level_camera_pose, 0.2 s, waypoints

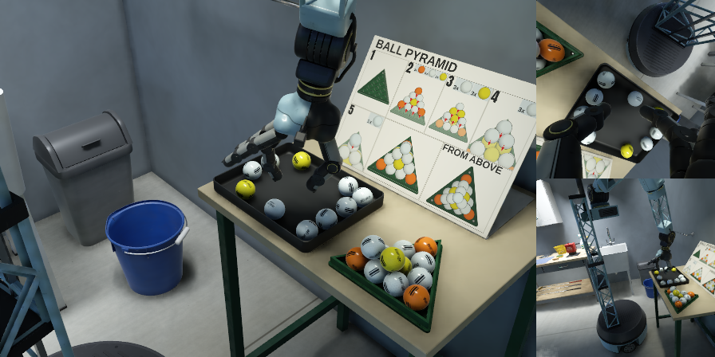R 33 609 908, -18 98 5, -95 -19 26, 46, tips 0 -36 176, 30 124 157, 0 34 178, -30 118 163. Camera 736, -2 56 83, 100 3 0
R508652477482598505405481526046t500500500i500500500m500500500r500500500

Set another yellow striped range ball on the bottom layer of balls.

R499653486482598506407481532046t500501500r500504497
